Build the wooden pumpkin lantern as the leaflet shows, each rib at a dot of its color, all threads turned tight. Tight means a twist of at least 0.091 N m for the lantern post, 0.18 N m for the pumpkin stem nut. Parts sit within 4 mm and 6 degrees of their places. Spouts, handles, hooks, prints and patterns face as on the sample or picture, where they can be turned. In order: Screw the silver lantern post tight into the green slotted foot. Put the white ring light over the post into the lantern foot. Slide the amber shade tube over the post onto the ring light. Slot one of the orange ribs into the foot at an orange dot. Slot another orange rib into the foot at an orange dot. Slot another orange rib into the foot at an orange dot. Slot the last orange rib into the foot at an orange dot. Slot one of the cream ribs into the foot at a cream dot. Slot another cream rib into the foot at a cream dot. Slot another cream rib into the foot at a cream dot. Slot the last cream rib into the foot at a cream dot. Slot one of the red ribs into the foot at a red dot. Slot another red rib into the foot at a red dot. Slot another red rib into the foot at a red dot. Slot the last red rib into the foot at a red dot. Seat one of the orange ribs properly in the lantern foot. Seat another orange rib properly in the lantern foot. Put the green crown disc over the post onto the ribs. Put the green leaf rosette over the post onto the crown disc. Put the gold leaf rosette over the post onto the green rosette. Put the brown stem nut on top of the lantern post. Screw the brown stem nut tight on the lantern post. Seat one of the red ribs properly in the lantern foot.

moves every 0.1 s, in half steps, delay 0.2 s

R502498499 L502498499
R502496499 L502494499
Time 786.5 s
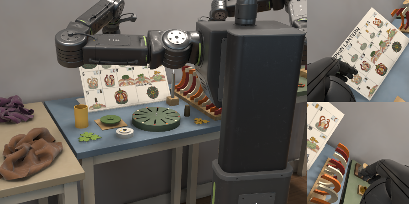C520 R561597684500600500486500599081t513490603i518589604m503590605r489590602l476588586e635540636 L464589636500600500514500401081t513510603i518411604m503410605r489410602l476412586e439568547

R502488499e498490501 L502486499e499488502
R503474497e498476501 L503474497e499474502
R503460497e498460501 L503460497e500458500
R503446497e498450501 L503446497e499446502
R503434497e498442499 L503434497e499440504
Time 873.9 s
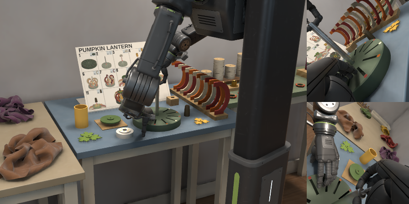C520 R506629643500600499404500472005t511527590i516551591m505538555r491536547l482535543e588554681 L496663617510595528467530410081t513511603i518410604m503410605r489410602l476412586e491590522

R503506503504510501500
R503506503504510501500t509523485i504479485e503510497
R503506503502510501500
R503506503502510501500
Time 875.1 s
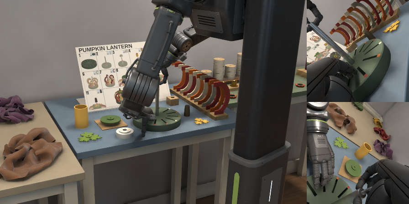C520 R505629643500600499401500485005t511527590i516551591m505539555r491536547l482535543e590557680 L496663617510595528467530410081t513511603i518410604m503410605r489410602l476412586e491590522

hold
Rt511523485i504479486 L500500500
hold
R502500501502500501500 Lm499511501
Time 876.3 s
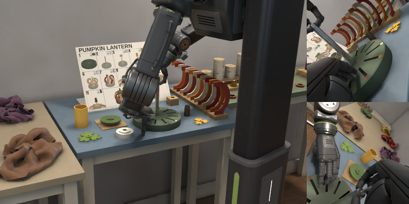C520 R505629643501600499405501469005t514527590i517551592m505538554r491536547l482535543e587553682 L496662617510595529467531411081t513511603i518410604m503416606r489410602l476412586e491590521

Rt497498500i499502500 Lm500500501
Rt499497500i500503500 Lm500500501
Rt499494500i499506500m500500501r500499501l500499501 Lm500499501
Rt501494500i499506500m500498504r500499504l500500502 Lm500498500
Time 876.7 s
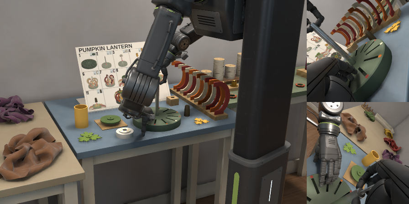C520 R505629643501600499406501466008t512525591i516552592m505538554r491536547l482535543e586551682 L496662617510595529467531411081t513511603i518410604m503415606r489410602l476412586e491590521

Rt502497500m500499504r500499503l500499503
R502500499m501498506r500499506l501498505 Lm500498500
Rm501499506
Rt501500500m501500507l500500502 Lm500498500
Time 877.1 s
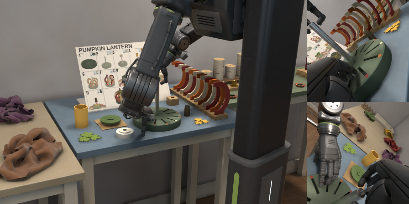C520 R505629643501600499406501466016t513520591i515559592m505537557r492535550l481535545e586551682 L496662617510595529467530411081t513511603i518410604m503412606r489410602l476412586e491590521

Rm500501506r500500502l500500501
Rm500502504l500500501
Rm499501503
hold
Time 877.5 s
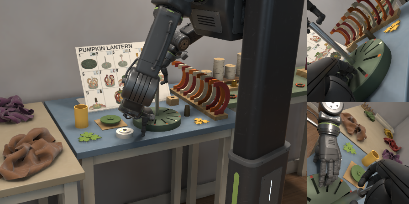C520 R505629643501600499406501466015t514520591i515559592m506536565r492534555l482533549e586551682 L496663617510595528467530410081t513511603i518410604m503410605r489410602l476412586e491590522

Rl500500501
Rm500501500 L502498499
L501482498
Rm500501499 L500464494
L497450489
L495448482
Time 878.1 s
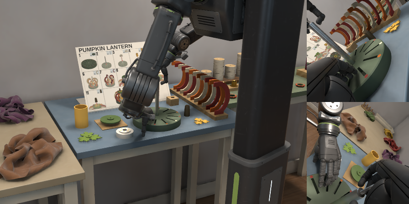C520 R505629643501600499406501466016t514520591i515559592m505537565r492534555l482533550e586551682 L496662617510595528467530410081t513511603i518410604m503410605r489410602l476412586e491590521

Rm500500499 L496460486
hold
Rm500499499
hold
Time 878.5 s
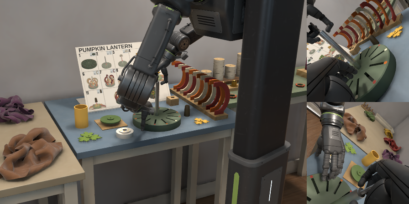C520 R505629643501600499406501466016t514520591i515559592m505537564r492534555l482533550e586551682 L495655615510595528467530410081t513511603i518410604m503410605r489410602l476412586e488587517

Rm501499499 L502498499
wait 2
Rm500500499 Lm500506500r500501500
Li498500500m500526496r500517501l501507503
Li496501500m501546479r501544490l503531505
